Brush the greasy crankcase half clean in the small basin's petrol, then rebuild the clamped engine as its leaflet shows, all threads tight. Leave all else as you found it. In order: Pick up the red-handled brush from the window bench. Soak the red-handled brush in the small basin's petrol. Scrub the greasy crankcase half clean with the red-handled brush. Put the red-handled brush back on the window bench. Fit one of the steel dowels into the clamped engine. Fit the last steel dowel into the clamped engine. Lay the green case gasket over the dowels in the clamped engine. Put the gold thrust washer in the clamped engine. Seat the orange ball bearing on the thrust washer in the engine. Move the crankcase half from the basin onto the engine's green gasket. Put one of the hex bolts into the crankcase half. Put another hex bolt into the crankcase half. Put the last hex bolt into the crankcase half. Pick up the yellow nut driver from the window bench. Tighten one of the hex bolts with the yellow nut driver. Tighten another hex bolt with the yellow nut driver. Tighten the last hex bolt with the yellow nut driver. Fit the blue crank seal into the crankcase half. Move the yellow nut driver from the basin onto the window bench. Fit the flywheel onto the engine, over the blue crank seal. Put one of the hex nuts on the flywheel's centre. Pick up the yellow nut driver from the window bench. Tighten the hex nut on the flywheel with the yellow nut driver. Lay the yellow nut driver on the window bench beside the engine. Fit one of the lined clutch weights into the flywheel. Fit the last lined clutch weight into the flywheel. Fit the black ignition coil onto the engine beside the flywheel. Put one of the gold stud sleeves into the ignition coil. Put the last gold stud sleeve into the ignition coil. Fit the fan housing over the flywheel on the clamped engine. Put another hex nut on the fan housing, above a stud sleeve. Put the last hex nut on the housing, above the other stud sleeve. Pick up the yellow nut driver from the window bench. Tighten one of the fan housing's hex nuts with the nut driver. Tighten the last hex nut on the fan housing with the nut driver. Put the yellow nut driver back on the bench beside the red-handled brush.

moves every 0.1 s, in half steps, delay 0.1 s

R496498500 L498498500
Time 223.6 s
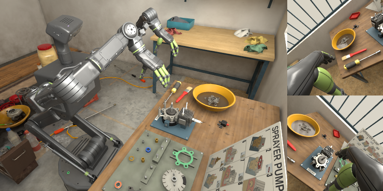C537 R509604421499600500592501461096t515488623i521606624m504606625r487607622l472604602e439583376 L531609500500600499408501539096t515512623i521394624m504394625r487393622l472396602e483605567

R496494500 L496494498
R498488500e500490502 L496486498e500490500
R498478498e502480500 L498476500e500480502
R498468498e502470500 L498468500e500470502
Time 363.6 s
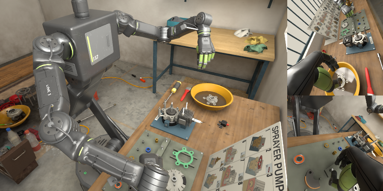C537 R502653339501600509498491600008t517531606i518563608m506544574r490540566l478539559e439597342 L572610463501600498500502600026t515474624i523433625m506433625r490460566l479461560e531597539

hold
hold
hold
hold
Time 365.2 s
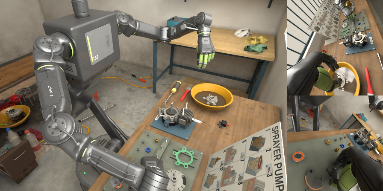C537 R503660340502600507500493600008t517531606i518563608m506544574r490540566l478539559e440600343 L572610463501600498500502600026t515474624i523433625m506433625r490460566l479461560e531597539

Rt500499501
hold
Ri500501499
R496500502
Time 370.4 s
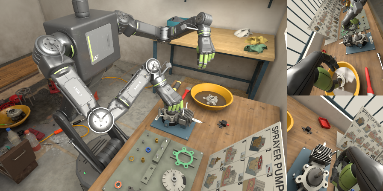C537 R533638405506600497572494431000t518536606i519554608m507545562r490543555l478542551e460617371 L573611464501600498500502600026t515474624i523433625m506433625r490460566l479461560e531597538

R496518498
hold
hold
R498500500
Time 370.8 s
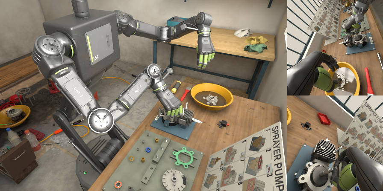C537 R532643405506600497571494429000t518536606i519554608m507545562r490543555l478542551e459619373 L572610463501600498500502600026t515474624i523433625m506433625r490460566l479461560e531597538

R494506497502500496500
R492510495503500492500
R494508497503500494500
hold
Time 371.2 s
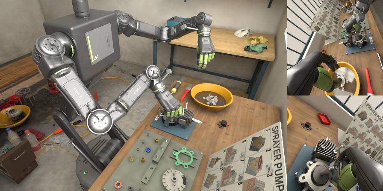C537 R532645405508600498570492429000t518536606i519554608m507545562r490543555l478542551e456620372 L572611464501600498500502600026t515474624i523433625m506433625r490460566l479461560e531597538

hold
hold
hold
hold
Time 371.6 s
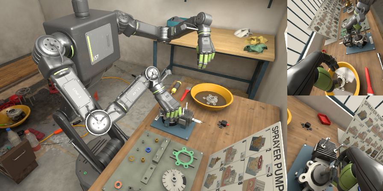C537 R532645405509600498570492429000t518536606i519554608m507545562r490543555l478542551e456620372 L572610464501600498500502600026t515474624i523433625m506433625r490460566l479461560e531597538

R496498496
hold
hold
hold
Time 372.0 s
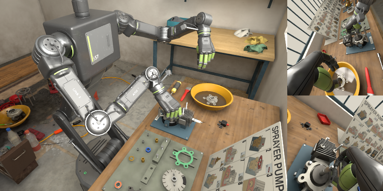C537 R532645404509600498570492429000t518536606i519554608m507545562r490543555l478542551e456620371 L572610464501600498500502600026t515474624i523433625m506433625r490460566l479461560e531597538

hold
R498498502
R498500502
R498502500
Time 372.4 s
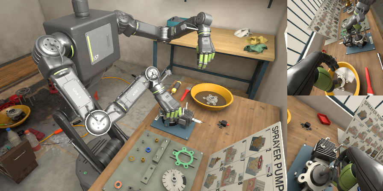C537 R532645405509600498570492429000t518536606i519554608m507545562r490543555l478542551e456620371 L572610464501600498500502600026t515474624i523433625m506433625r490460566l479461560e531597538

hold
hold
R496500500
hold
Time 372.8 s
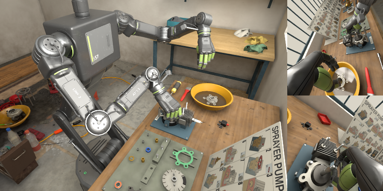C537 R532646405509600498570492429000t518536606i519554608m507545562r490543555l478542551e456621372 L572610464501600498500502600026t515474624i523433625m506433625r490460566l479461560e531597538

R496500500
R498500498
hold
R498500500
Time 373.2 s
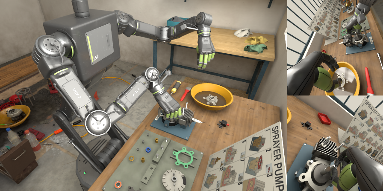C537 R532646405509600498570492429000t518536606i519554608m507545562r490543555l478542551e455621372 L572610464501600498500502600026t515474624i523433625m506433625r490460566l479461560e531597538

hold
hold
hold
Rt500502499i501497498
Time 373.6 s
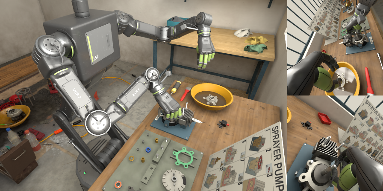C537 R532647405509600498570492429000t518536606i519554608m507545562r490543555l478542551e455621372 L572610464501600498500502600026t515474624i523433625m506433625r490460566l479461560e531597538

Rt501500500i500499500
Rt500498500i500502500
Rt500496501i499504500
Rt500495500i499508499m500499503r500499502l500499501
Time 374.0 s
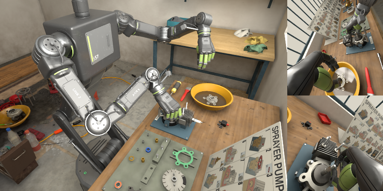C537 R532647405509600498570492429001t518534606i519555609m507545562r490543555l478542551e455621372 L572610464501600498500502600026t515474624i523433625m506433625r490460566l479461560e531597538

Rt500497500m500499507r500496503l501497503
Rt500501500m500498507r500498506l500499504
Ri500501500m500500506r500499504l500499503
Rm500500505r500500503l501499505
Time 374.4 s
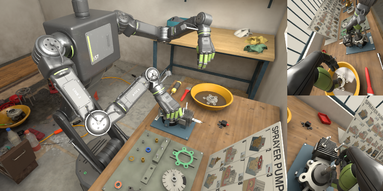C537 R532647405509600498570492429008t518530606i518562608m507543567r490540558l478540553e455621372 L572610464501600498500502600026t515474624i523433625m506433625r490460566l479461560e531597538

Rr500500502
Rr500500502l501500504
Rr500500502l500500502
Rr500500502
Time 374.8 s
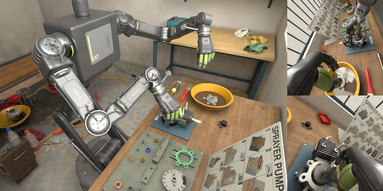C537 R532647405509600498570492429006t518532607i518563608m507543573r490540563l479539558e455621372 L572610464501600498500502600026t515474624i523433625m506433625r490460566l479461560e531597538

R496484498m499500501r500500502
R496460498
R498444500
R498442500
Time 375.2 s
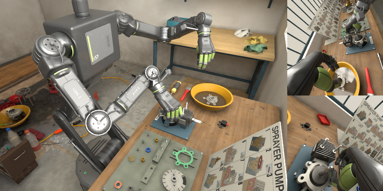C537 R532643405509600498570492429006t518532607i518563608m506543574r490540565l479539560e456620371 L572610463501600498500502600026t515474624i523433625m506433625r490460566l479461560e531597538

R496458498
R498478500
R498494500
hold
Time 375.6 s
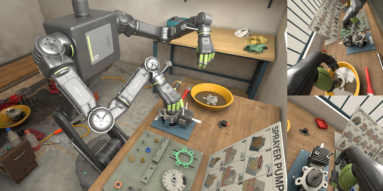C537 R532634405509600498570492429006t518532607i518563608m506543574r490540566l479539560e460617371 L572610464501600498500502600026t515474624i523433625m506433625r490460566l479461560e531597538

hold
hold
R496480498e511486495
R496466498e517472488
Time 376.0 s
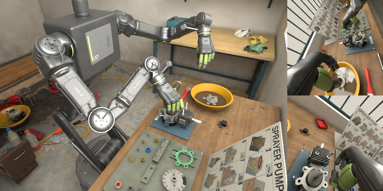C537 R532634405509600498570492429006t518532607i518563608m506543574r490540566l479539560e460617371 L572610464501600498500502600026t515474624i523433625m506433625r490460566l479461560e531597538

R498474500e515478491
hold
hold
hold
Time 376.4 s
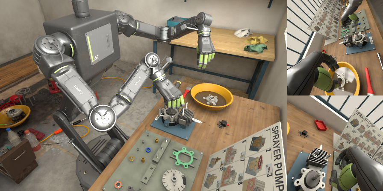C537 R532630405509600498570492429006t518532607i518563608m506543574r490540566l479539560e462613370 L572611464501600498500502600026t515474624i523433625m506433625r490460566l479461560e531597538

Rt500499501i500501502
Rt500492509i499509511m500501511
Rt501480516i500524517m499512532
Rt498464515i503535513m499542547
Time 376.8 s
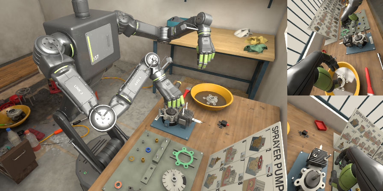C537 R532630405509600498570492429010t518530610i518566613m506543577r490540566l479539560e462613370 L572610464501600498500502600026t515474624i523433625m506433625r490460566l479461560e531597538

Rt500466507i505528505m501554537
Rt497478500i505513500m502547515
Rt498491498i504506498m501526501
hold
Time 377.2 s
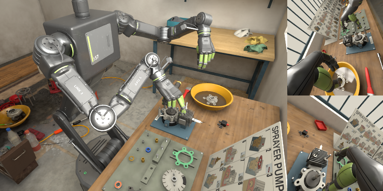C537 R532630405509600498570492429094t517490624i522602625m506596627r490540566l479539560e462613370 L572610464501600498500502600026t515474624i523433625m506433625r490460566l479461560e531597538

Ri501503499
R499500488500488500500t500506501i500494501m500495500
R503508468500464502500t500504501m500495500
R507514450500446504500t500505501m500495500
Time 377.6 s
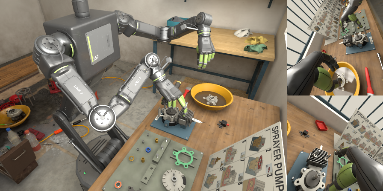C537 R532630404509600498573492432096t515490624i524604625m506605625r490540566l479539560e461613368 L572610464501600498500502600026t515474624i523433625m506433625r490460566l479461560e531597538

R508516443502438504500t500505501m500499500
R510516441502434504500t500509502i500497501m500498501r500500498l500501498
R510518441500434504500t499500500i499500500m500498500r500500501l500501500
R510516443500434502500i500501500r500500501l500500501
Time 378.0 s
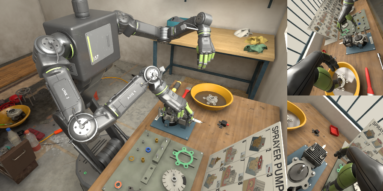C537 R534634392506600501595495471087t515497625i524598626m506601626r490540565l479539559e449610354 L572610463501600498500502600026t515474624i523433625m506433625r490460566l479461560e531597538

R510516443500432502500
R510514441500432502500
R510514441500434502500
R510514441500434502500
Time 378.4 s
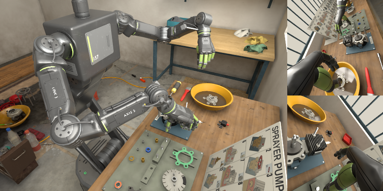C537 R537638380503600502598497521089t515495625i524599626m506599625r490540566l478539560e442603346 L572610464501600498500502600026t515474624i523433625m506433625r490460566l479461560e531597538

R510514441500434502500
R510516445500434500500
R509522449498432500500
R506532462498442500500
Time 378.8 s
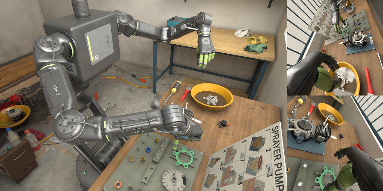C537 R540641367501600502576498565089t515495625i524599626m506599625r490540566l478539560e448599347 L572610463501600498500502600026t515474624i523433625m506433625r490460566l479461560e531597538

R502538480500458498500
R499532492498476498500
R496514496498490500500
R496502498
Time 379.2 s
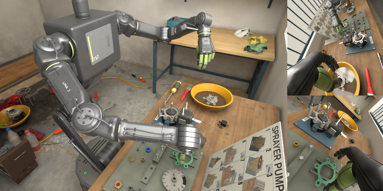C537 R542649361502600501551498586089t514495625i524599626m506599625r490540566l478539560e458598353 L572611463501600498500502600026t515474624i523433625m506433625r490460566l479461560e531597539

hold
hold
R498514502
R499528506
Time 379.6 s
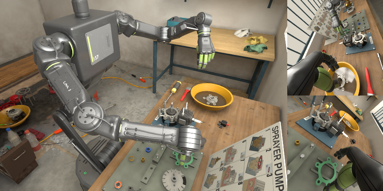C537 R541650361502600500550499587089t514495625i524599626m506599625r490540566l478539560e459598354 L572610464501600498500502600026t515474624i523433625m506433625r490460566l479461560e531597539

R497528506
R498522502
R496512500
hold
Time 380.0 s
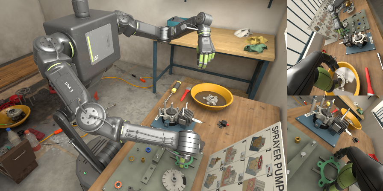C537 R542656362501600500550499587089t514495625i524599626m506599625r490540566l478539560e460600356 L572610463501600498500502600026t515474624i523433625m506433625r490460566l479461560e531597539

hold
hold
Rt501504500i500496500m501495500
hold
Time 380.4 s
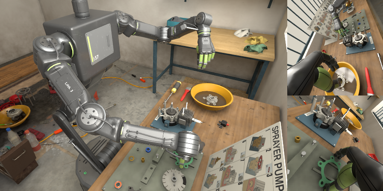C537 R542656362502600500550499587089t514495625i524599626m506599625r490540566l478539560e459600356 L572610463501600498500502600026t515474624i523433625m506433625r490460566l479461560e531597539

Rt500504500i500496500m500495500
Rt500504500i500496500m500494501
Rt500504500
Rt500504500i500496500m500495501
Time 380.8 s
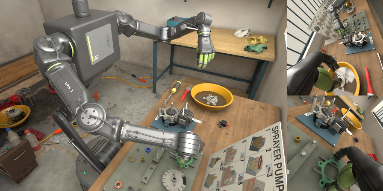C537 R542657362502600501550499587079t515500625i524593626m506595625r490540566l478539560e459600356 L572610464501600498500502600026t515474624i523433625m506433625r490460566l479461560e531597539

Rt500503500i500496500m500495500
Rt500499500
Rt500501500i500501500m500499500
Rt500507500i500499500m500498500r500500498l501500498
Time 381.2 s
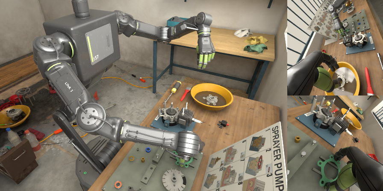C537 R542656362502600501550499587074t515502625i524589626m506592625r490540566l478539560e459600356 L572610464501600498500502600026t515474624i523433625m506433625r490460566l479461560e531597539

Rt500510500i500497500m500497500r500500497l501500497
Rr500500497
Rt500508500i500496500m500494500r500500497l501500497
Rt500508500r500500497
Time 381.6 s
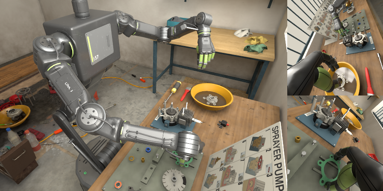C537 R542656362502600501550499587071t515504624i523589626m507593625r490540563l479539557e459600356 L572610463501600498500502600026t515474624i523433625m506433625r490460566l479461560e531597538

Rr500500497l500500498
Rr500500497l500500498
hold
R498494500r500501498l500501498
